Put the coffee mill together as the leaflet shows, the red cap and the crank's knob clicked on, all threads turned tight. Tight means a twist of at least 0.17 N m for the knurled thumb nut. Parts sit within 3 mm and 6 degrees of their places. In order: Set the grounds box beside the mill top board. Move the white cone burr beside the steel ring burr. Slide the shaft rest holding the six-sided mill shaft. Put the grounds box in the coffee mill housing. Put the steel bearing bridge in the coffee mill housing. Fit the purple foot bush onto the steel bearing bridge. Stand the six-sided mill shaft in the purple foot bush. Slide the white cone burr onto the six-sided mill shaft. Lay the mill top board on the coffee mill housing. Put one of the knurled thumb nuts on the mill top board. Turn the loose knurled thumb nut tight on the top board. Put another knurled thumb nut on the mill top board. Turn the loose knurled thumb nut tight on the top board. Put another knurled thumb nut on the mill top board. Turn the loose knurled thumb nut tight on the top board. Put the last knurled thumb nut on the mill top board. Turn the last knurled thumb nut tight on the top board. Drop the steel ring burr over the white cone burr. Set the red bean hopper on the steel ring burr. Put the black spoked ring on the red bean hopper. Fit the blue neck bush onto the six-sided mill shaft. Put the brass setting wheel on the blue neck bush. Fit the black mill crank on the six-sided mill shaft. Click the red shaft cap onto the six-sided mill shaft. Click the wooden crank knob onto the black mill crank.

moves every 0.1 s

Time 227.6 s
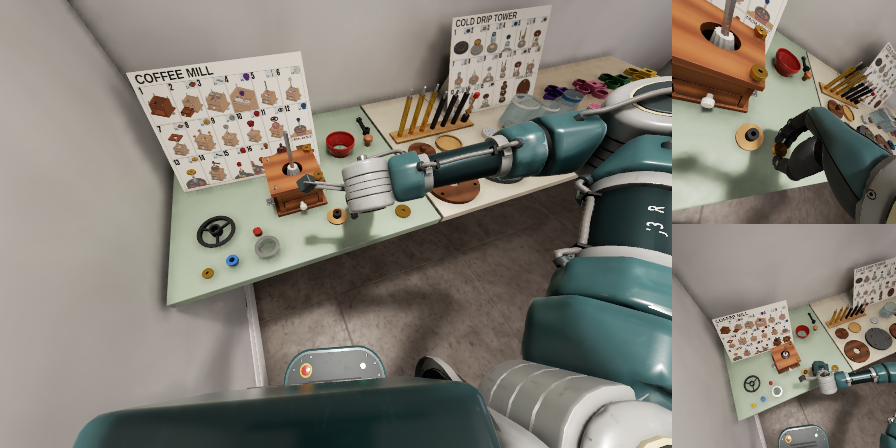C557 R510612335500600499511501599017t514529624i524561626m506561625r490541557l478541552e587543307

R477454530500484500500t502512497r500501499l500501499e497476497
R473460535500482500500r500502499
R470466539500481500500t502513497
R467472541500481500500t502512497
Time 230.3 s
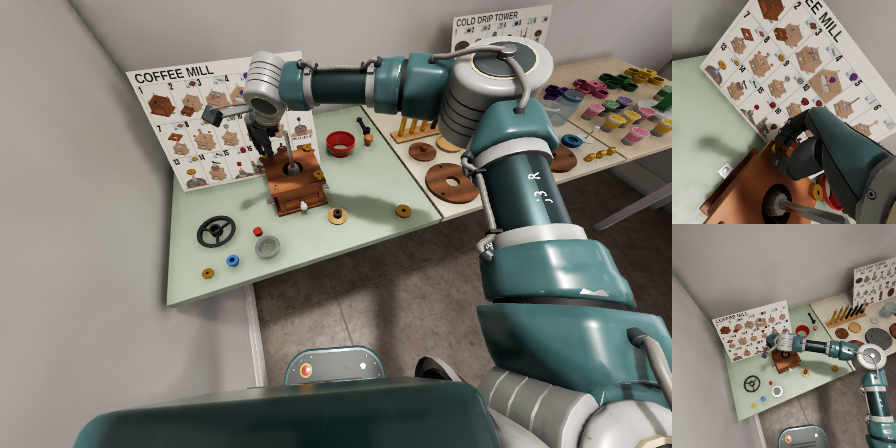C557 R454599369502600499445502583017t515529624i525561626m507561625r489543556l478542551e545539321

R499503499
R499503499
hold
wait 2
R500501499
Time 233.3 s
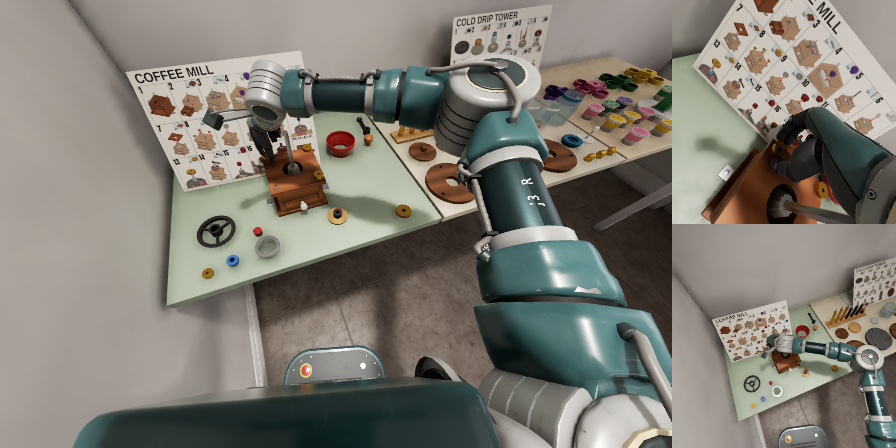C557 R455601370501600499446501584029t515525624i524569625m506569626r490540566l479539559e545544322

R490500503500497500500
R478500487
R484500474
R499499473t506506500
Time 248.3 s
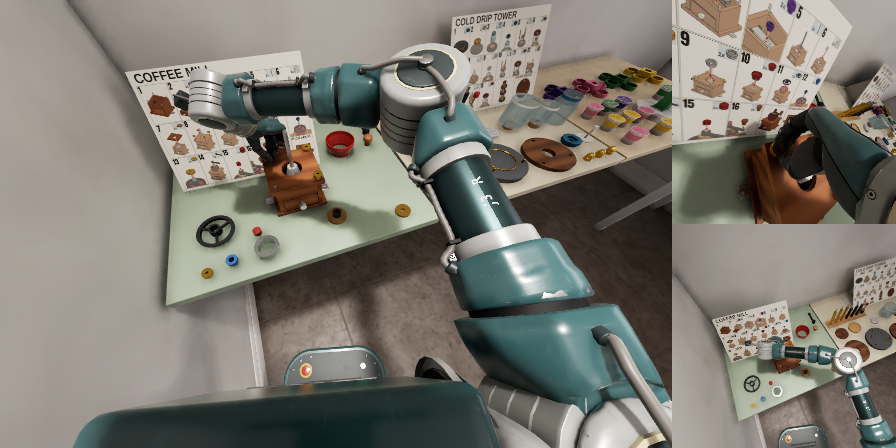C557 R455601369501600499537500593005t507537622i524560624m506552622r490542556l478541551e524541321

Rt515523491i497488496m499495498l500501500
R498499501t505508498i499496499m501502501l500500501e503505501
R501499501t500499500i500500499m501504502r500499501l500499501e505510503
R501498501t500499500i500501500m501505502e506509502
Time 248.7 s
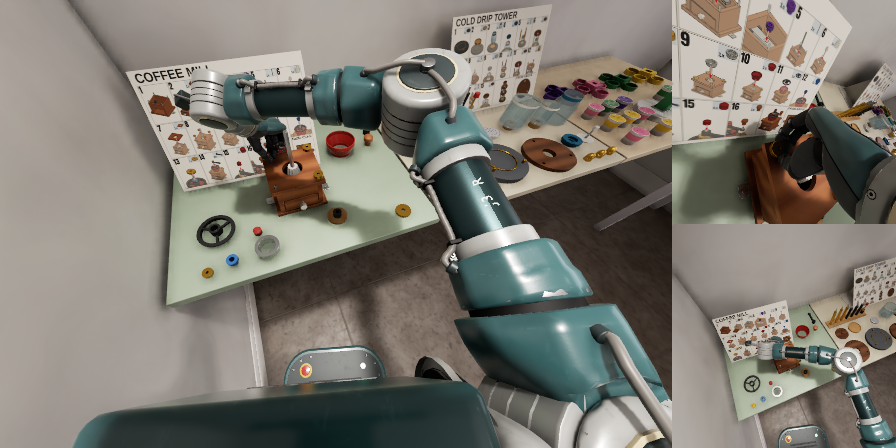C557 R456602369500600499537500593006t507535622i524561625m506551621r490542556l478541551e525543321

R500496500t500498500i500502500m501506502e504506501
R499491499t501499500i500503500m501505501
R499487499t503495500i500506500m501509500r500500501l501500501
R499490499t506491501i500507500m500511501r500500503l501498503
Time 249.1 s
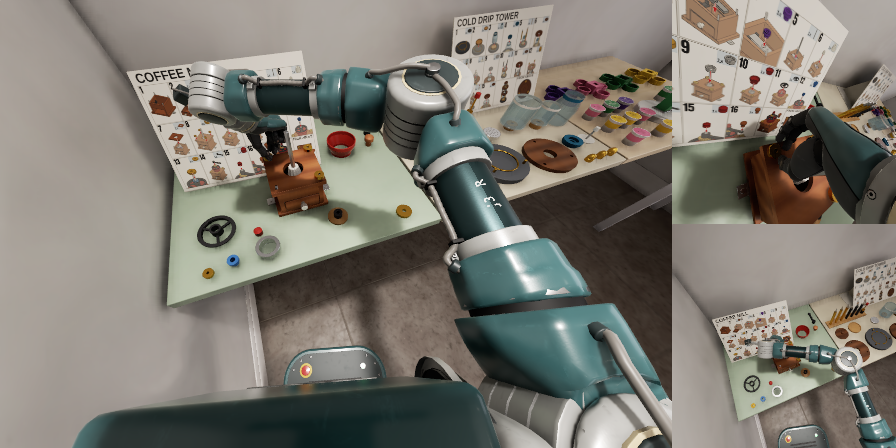C557 R456599369500600499537500593014t507532622i524565624m507558623r490541557l478541552e526543321

Rt506492502i500505501m500510502r500499503l501499505
Rt505495502i499502501m499506502r500499506
Rt503498501m500503501r500499505l501499503
Rr500500504l501499502
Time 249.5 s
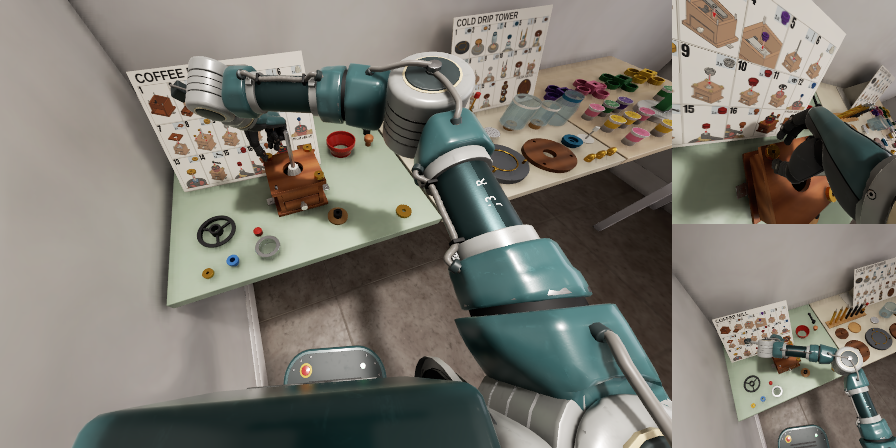C557 R456598369500600499536501593030t514524624i524570625m506568625r490540563l479539557e526543321

Rt501500500r500500502l500500502
R500500499t501500500r500500502
R500502499l500500501
Rl500500501
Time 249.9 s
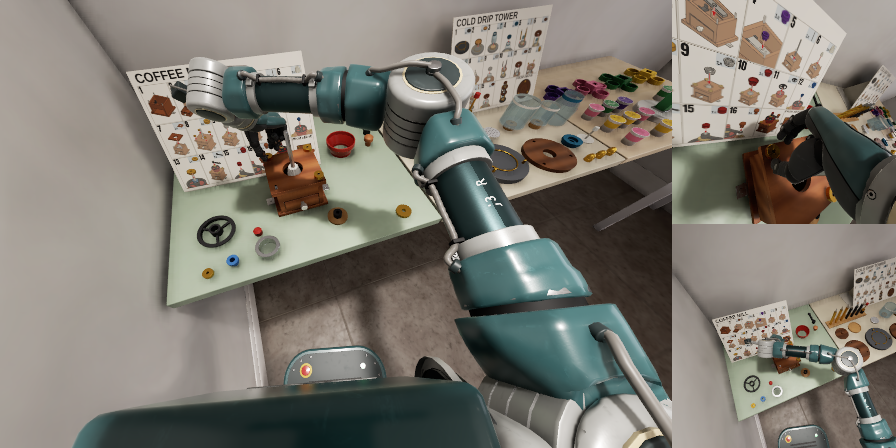C557 R456598369500600499536501593030t515524624i523569625m507569625r490540566l479539559e526543321

hold
hold
R499501498
Rt501506499i500497499m499498499r500500499l500500499
R499501498t500501500i500499500m499501500r499500500l501500500
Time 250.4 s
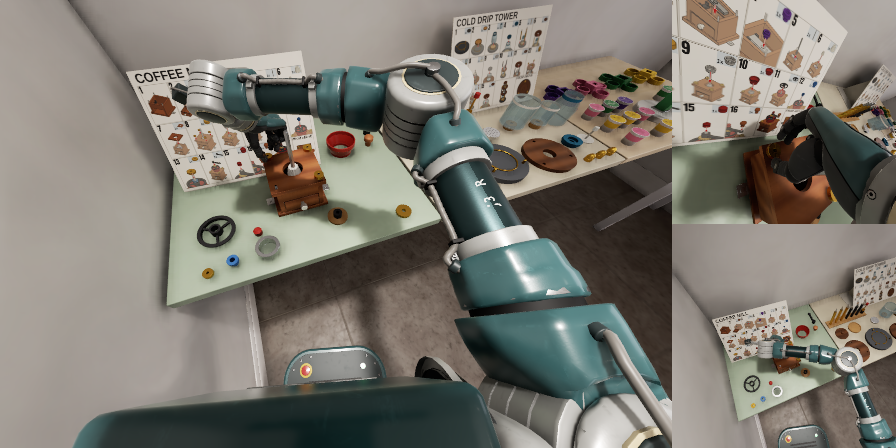C557 R456599369500600499536501593029t515525624i523569625m507569625r490540566l478539559e526544321

R499501499500497500500t501507499i500497500m500497500r500500499l500500499
R497503498500482500500t500498501i500501501m500501501r500500501l500500501
R496505498500466500500i500501500
R498503498500457500500e537504503
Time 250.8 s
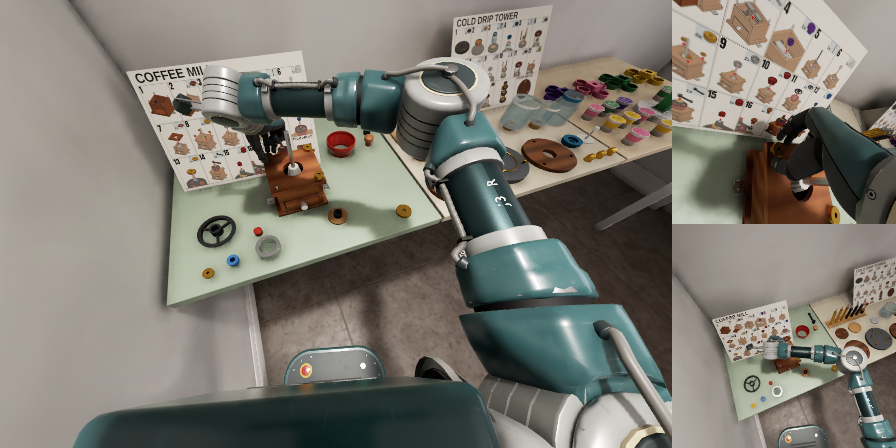C557 R455600368501600499506501600027t515526625i523568625m506569625r490540566l478539560e532545322

R500501499500455501500
R500500499500454501500
R500501501500457501500e530509499
R502501509501473501500
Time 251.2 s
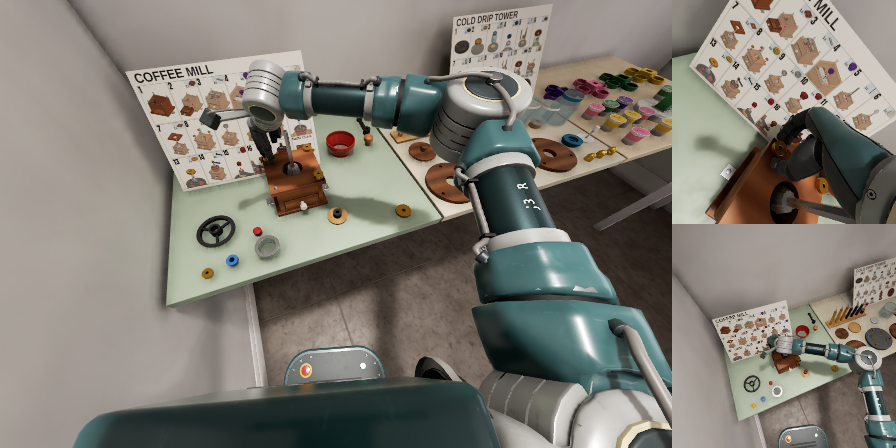C557 R455601369500600499447501585029t515525625i524569625m506569625r490540567l478539560e545547322

R502499515501489501500
R490499504500498500500
R479499487
R484500474
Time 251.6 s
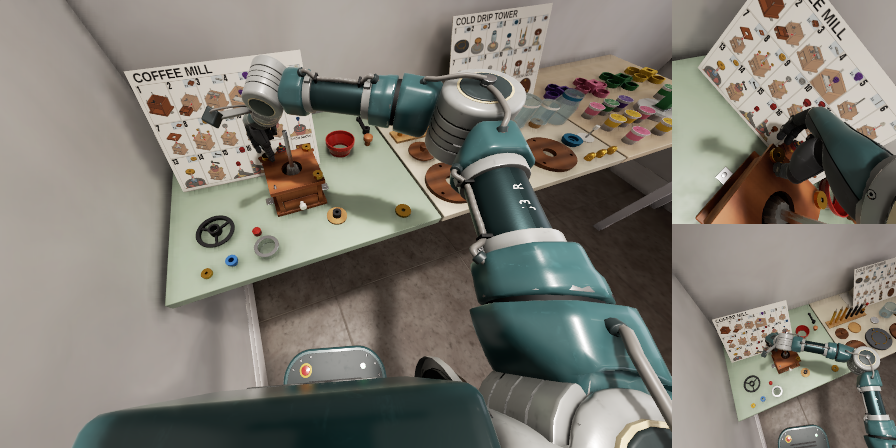C557 R451601369500600499444501583033t512521625i523569625m506569625r490540567l478539560e544548322

R499499472t507505499
R523500493
R533500515t500501500e526499497
R520501526t500499500m499493498
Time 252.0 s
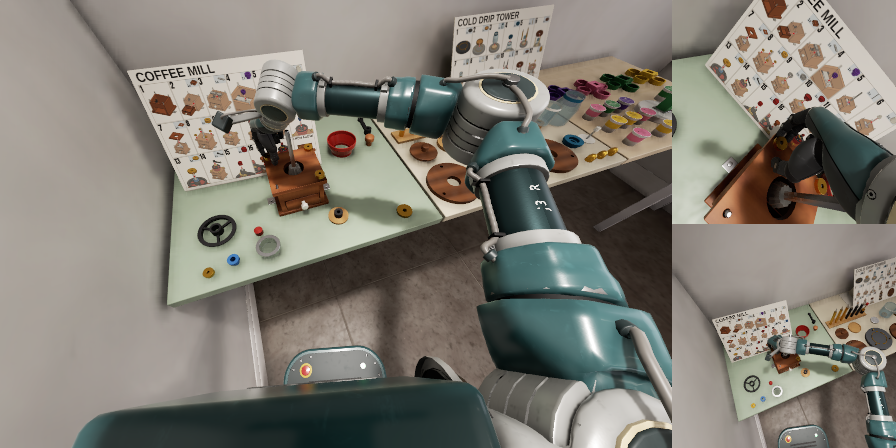C557 R457600367500600499443500582033t516526624i525573626m507574626r490540567l478539560e551547322

R497500522m500493498
R475500504i499497500m500498500
R470500487i500499500
R483500474m500501500
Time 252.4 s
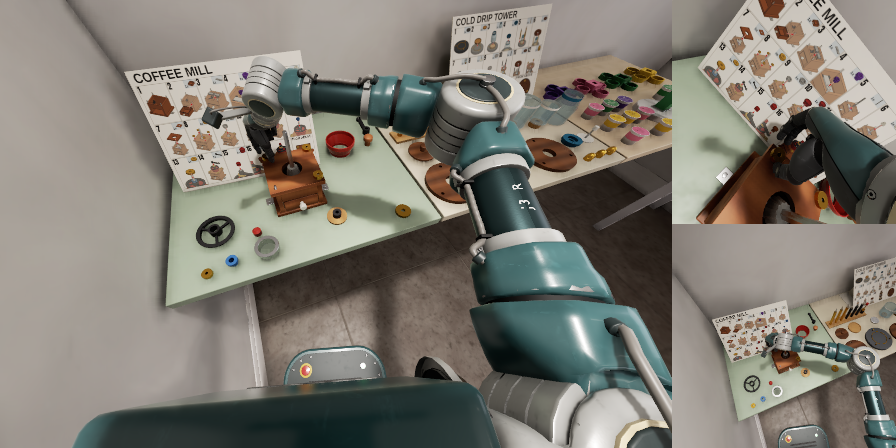C557 R451601368500600499444501583033t512521624i523569625m506568625r490540567l478539560e544548322

R500499472t506505500m500501500
R524499493
R533499515t500501500e526499497
R520501527m498493498
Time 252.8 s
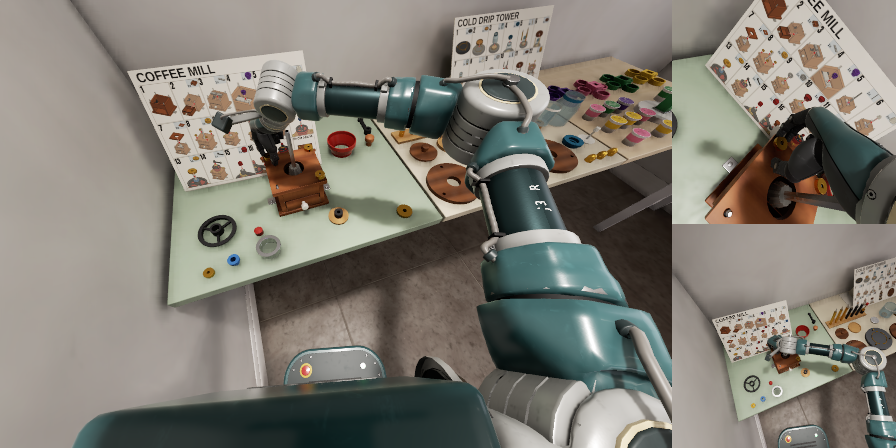C557 R459601368500600499444500583033t515525624i525574626m507572626r490540567l478539560e551548322

R498501523m499492498
R476500504m500498500
R471500489
R488501486m500501500
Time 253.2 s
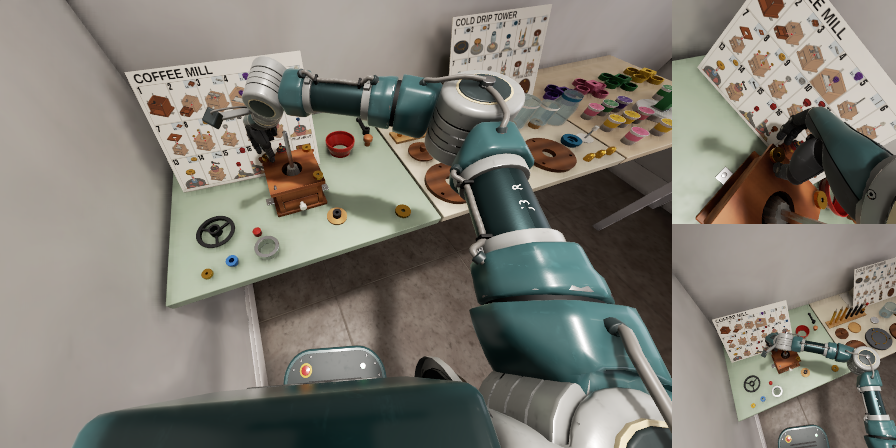C557 R451601369500600499444501583033t511520625i524569625m506568625r490540567l478539560e544548322

R506501490t507505500m500501500
R514501498
Rt501501500
hold
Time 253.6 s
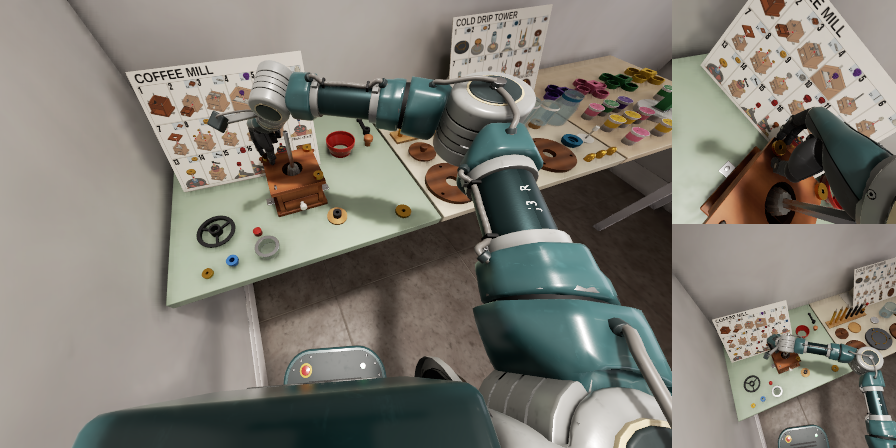C557 R455601368500600499444501583029t516525624i524569625m506569625r490540567l478539560e547548322

Rt499500500
hold
hold
R498500498t500502500i500497500m500498500
R497500498t500505500i500495500m500495500
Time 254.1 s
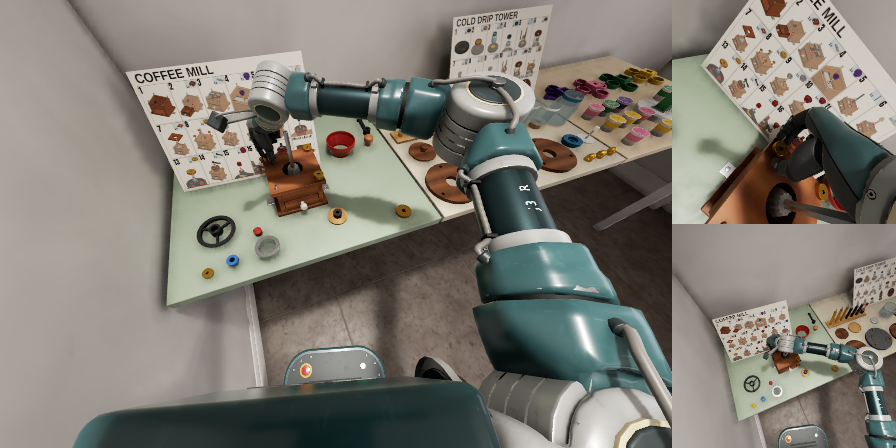C557 R454602368500600499444501583027t515526624i524567625m506568625r490540567l478539560e547548322

Ri500495500
Rt500504500i500495500m500495500
Rt500504500i500495500m501500500
Rt500502500i500500499m500501500
Rt501512496i499494497m500494497r500500498l501500499
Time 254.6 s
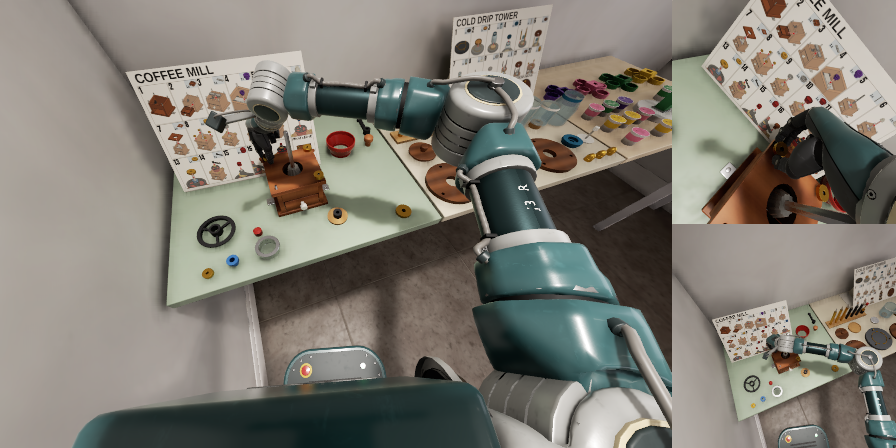C557 R454601368500600499444501583019t515530625i524563625m507565625r490540567l478539560e547548322

Rt503524491i498488496m499487495r500500497l501500497
R499500499500502500500t503524490i498487496m499486494
R499499499500513500500m499487495r500500497l501500497e492493500
R498499499500526500500t503524491i497487496r500500497l501500497
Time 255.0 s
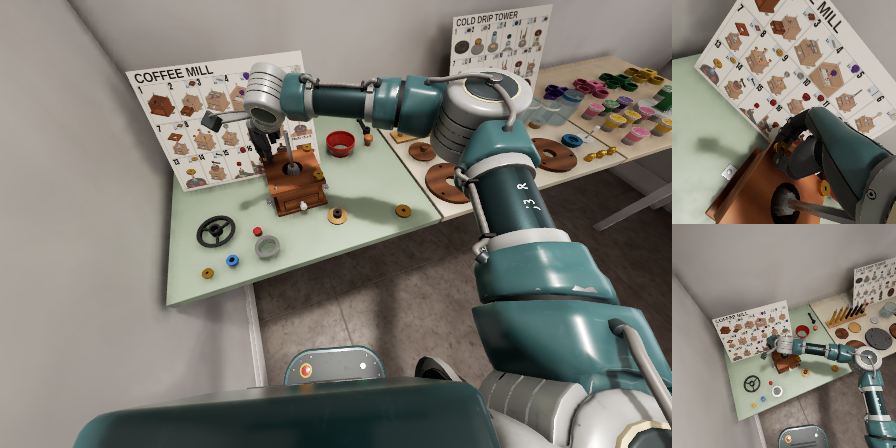C557 R454602368500600499450501586015t514532623i524562625m506563625r490540563l479539557e545547322

R498499499500533499500t504526490m500487495r500500497
R498499500500534499500t507529488i497486495m500485494r500500497l500500498
R499500500501534499500t510533485i497485494m499482492r500500497l500500498
R499500500501534500500t513533485i497485494l500500498e469497498
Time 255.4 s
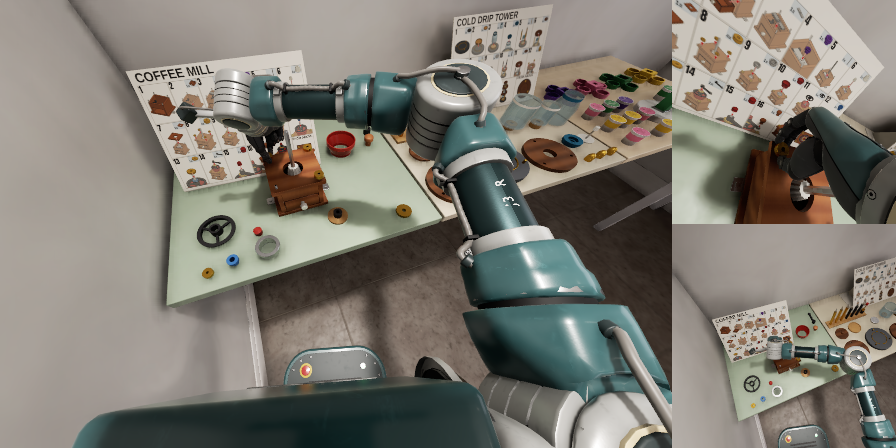C557 R454601368500600499494501600014t507533623i524560625m507563625r491540560l479539554e536545322

R499499500500534500500t515533485r500501498l500501498
R499499500500532500500t517533485e470510497
R499499499500521500500
R498499499t520533485i496485494m500486493r499501499l500501499
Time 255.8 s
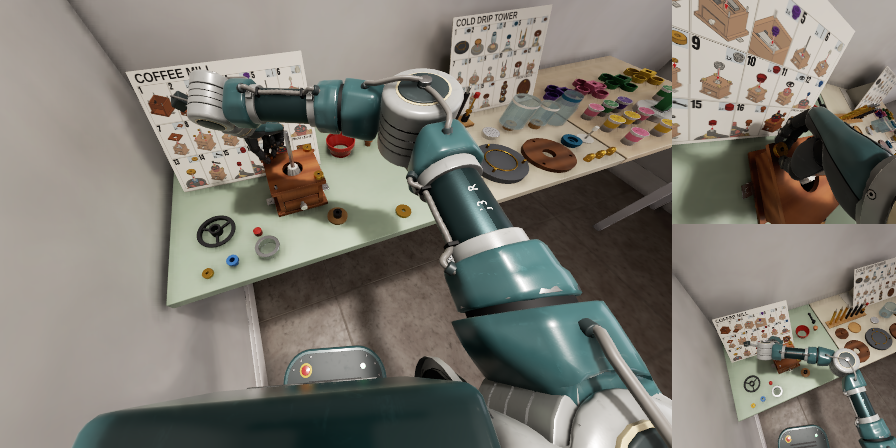C557 R454602368500600500535500594011t505534622i525559625m505560624r491541558l479540552e525547321

hold
hold
Rt512518495i498492497m500493497
R498498499t500500499i501500500m500499500r501500500l500499500
R498497499t500499500i500501500m500501500
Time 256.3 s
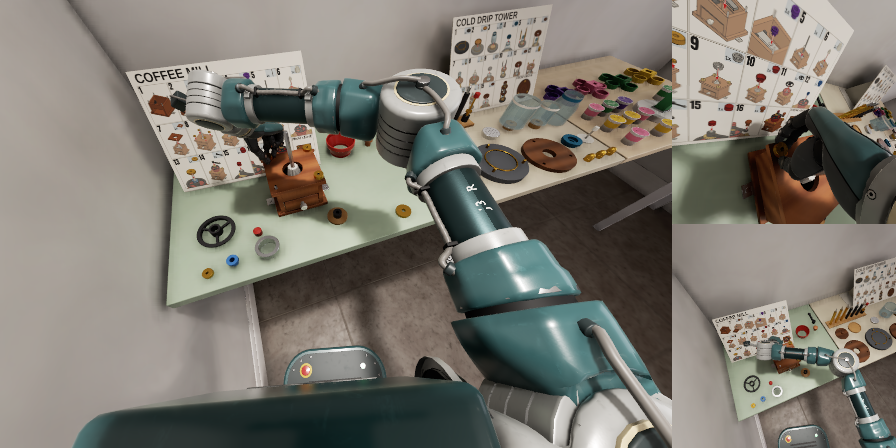C557 R454601368500600500536500593012t505533623i524560625m505561625r490541557l478541551e525547321

R498496499t500499500i500501500m500501500
R498492499t501499500i500502500m500502499
R499488499t501498500i500502500m500502499
R499487498t505491501i500508500m501508500r499499504l500500503
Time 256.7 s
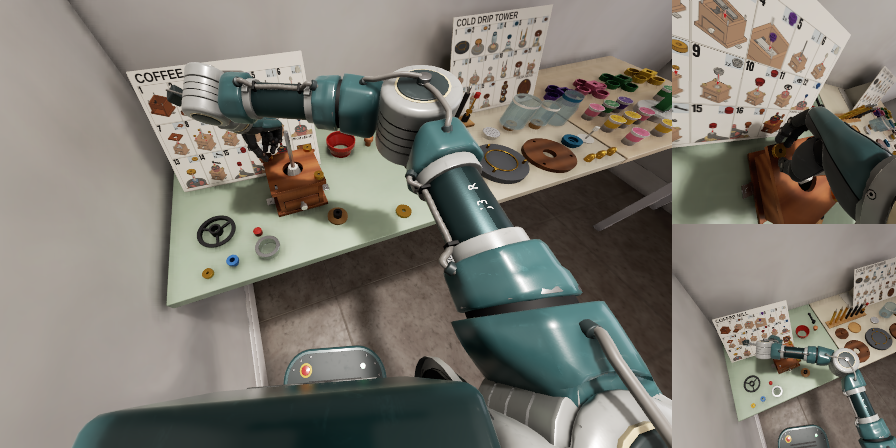C557 R453598368500600500536500593018t505530623i525563625m505564624r491541557l478540551e524546321

R500490499t507492501m501507500
R500494499t508495501i499506500l501499506
Rm501501500r500500505
Rt503500501l501500504
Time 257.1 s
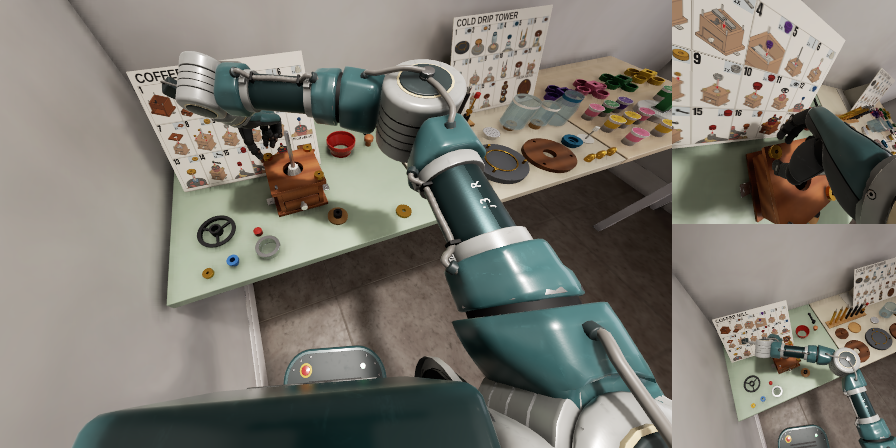C557 R453596368500600500536500593033t513523624i524570625m506571625r490540562l479539557e524545321

R500500499l500500502
Rt501500500r500500502
Rt501500500l500500501
hold
R501500499
hold
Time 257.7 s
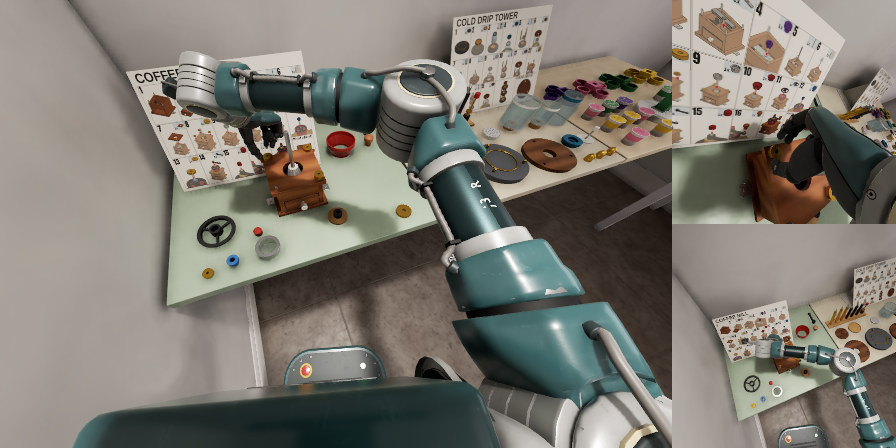C557 R454596368500600500535500593033t515523624i524570625m506571625r490540566l479539560e525545321

hold
hold
R493496486500494500500t500501500
R486493471500486500500
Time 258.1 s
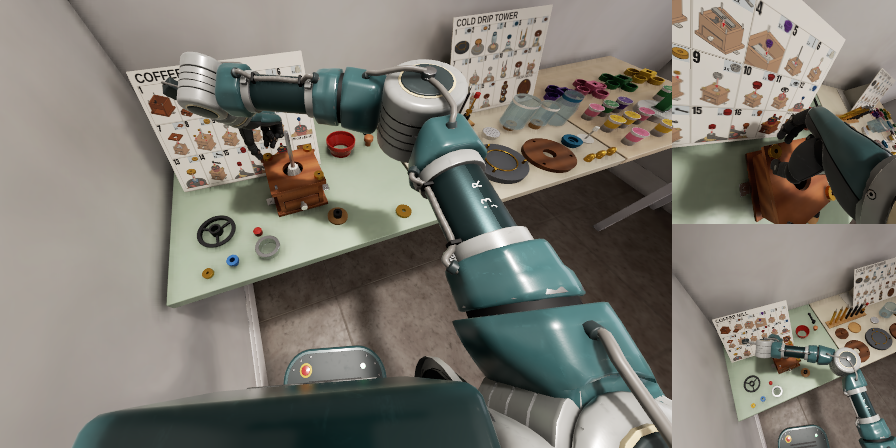C557 R453596367500600500533500594033t515523624i524570625m506571625r490540566l479539560e525545321

R480494456500476500500
R478499448500469500500
R479505446500466500500t500499500e513503502
R480509449500465500500e512505502
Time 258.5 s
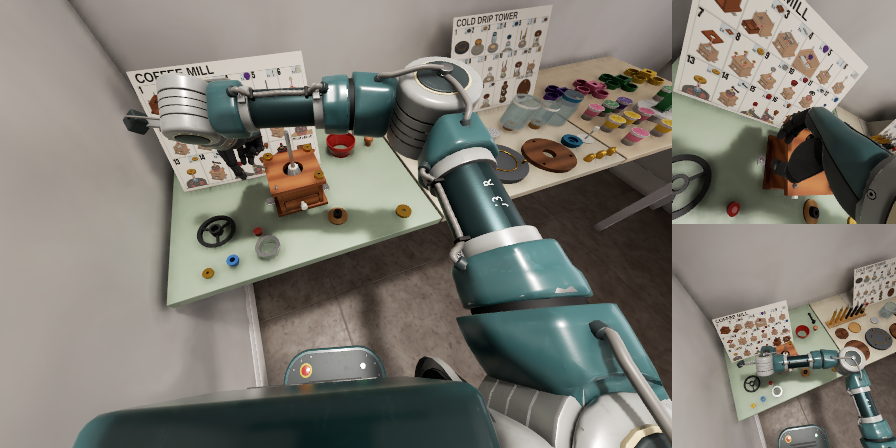C557 R445595348500600500494500600032t515524624i524570625m506571625r490540566l479539560e529544322

R481513452499464500500e511507502
R482515454499464500500e509510502
R483517456500464500500e505511501
R483519456500464500500
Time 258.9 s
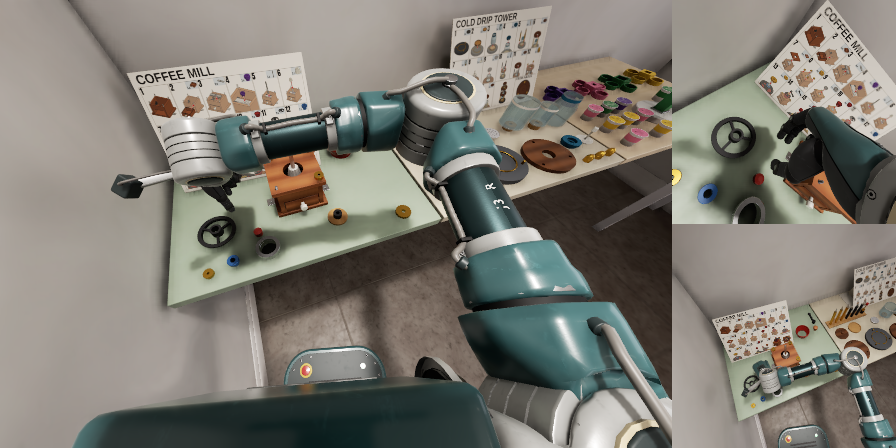C557 R437601329500600500445500584033t515523624i524570625m506571625r490540566l479539560e532548322

R483521456499464500500
R482522455499465500500
R481527454500465500500e491516500
R480530453500467500500
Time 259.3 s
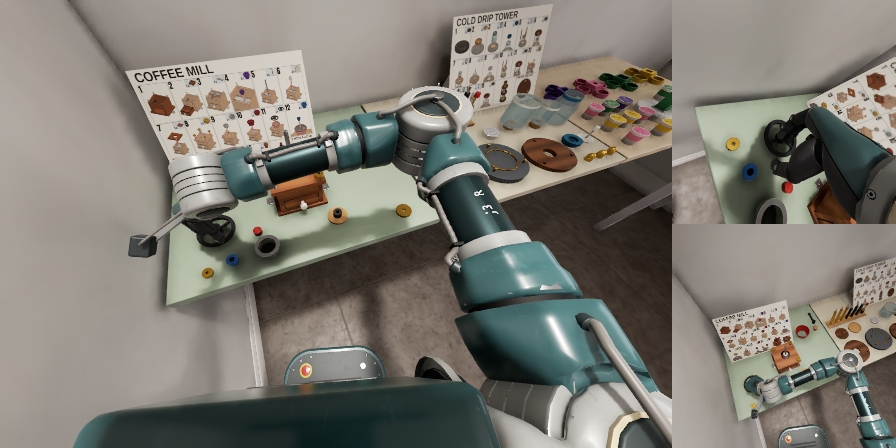C557 R430610311501600500412501547033t515523624i524570625m506571625r490540566l479539560e530553322

R483527460499473501500
R487522470499482501500e488523497
R493515484500491500500e493523497
R497509494500497500500e499520498
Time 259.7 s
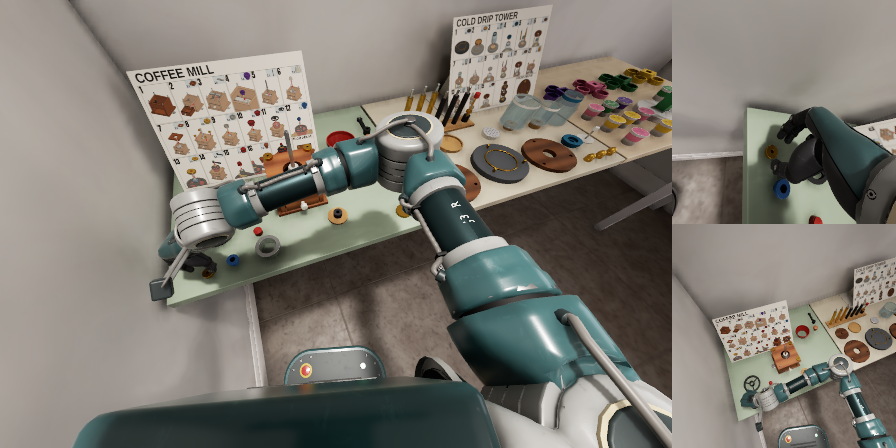C557 R424620298501600499402501520033t515523624i524570625m506571625r490540566l479539560e525562321

Re503514499
R500501500e503512499
R500500499
hold
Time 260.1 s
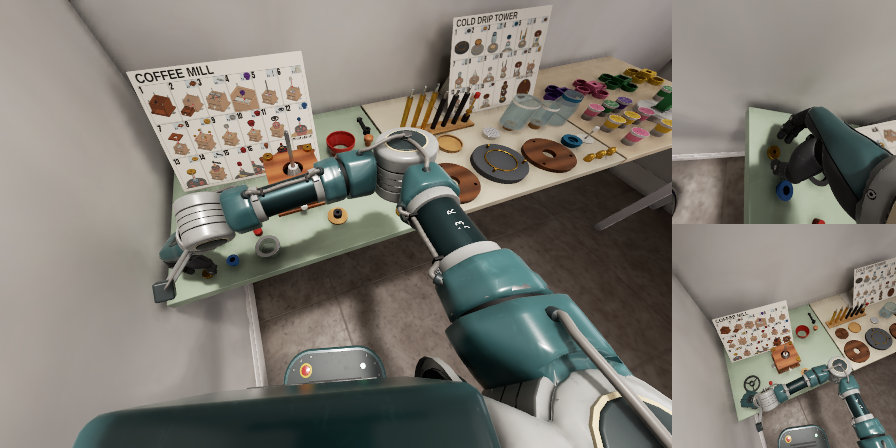C557 R424621298501600499402501519033t515523624i524570625m506571625r490540566l479539560e526567321

hold
R500506499e501507499
R499511499e500516497
R499515499e501521496
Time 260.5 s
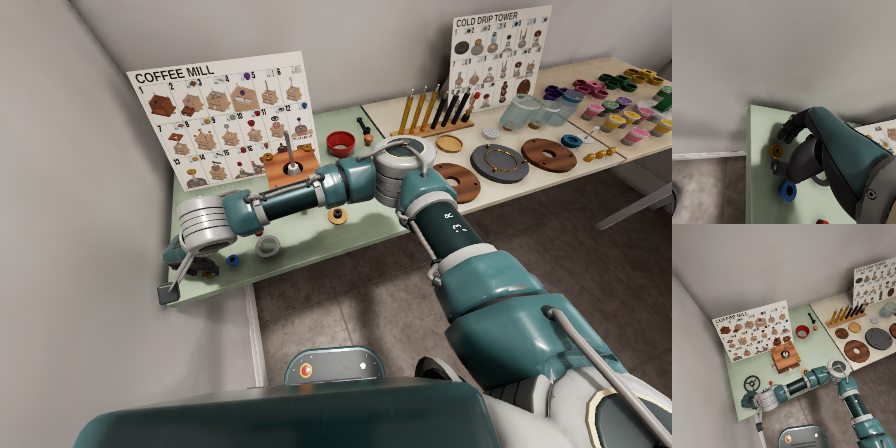C557 R424624298501600499402501519033t515523624i524570625m506571625r490540566l479539560e526570320

R499513499e502519496
R500509499e502514497
R500505500e501506499
hold
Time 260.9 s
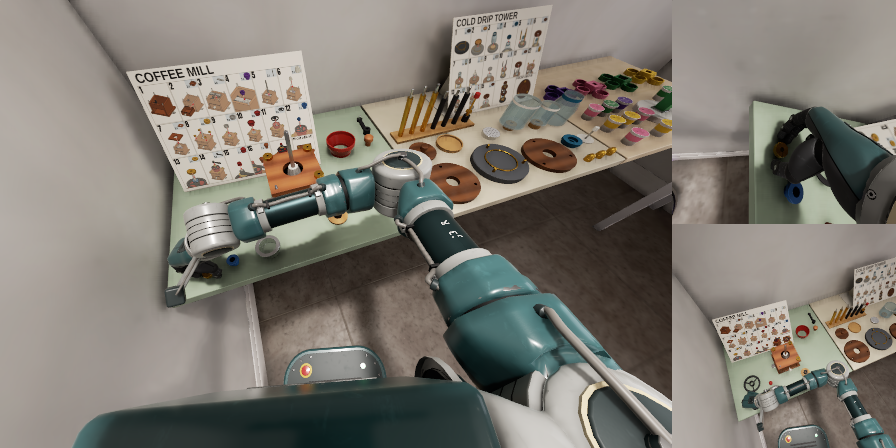C557 R424627298501600499402501519033t515523624i524570625m506571625r490540566l479539560e526575319

hold
hold
Rt500505500i500496500m500496500
hold
Rt500505500i500496500m500496500
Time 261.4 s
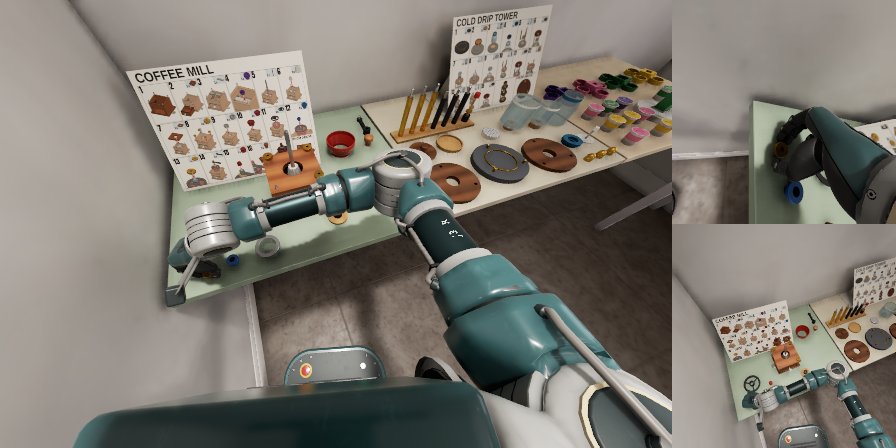C557 R424627298501600499402501519026t515526624i524567625m506567625r490540566l479539560e526575319

Rt500504500i500496500m500496500
Rt500504500i500496500m500496500
Rt500504500i500496500m500496500
Rt500502500i500495500m500496500
Ri500499500m500500501
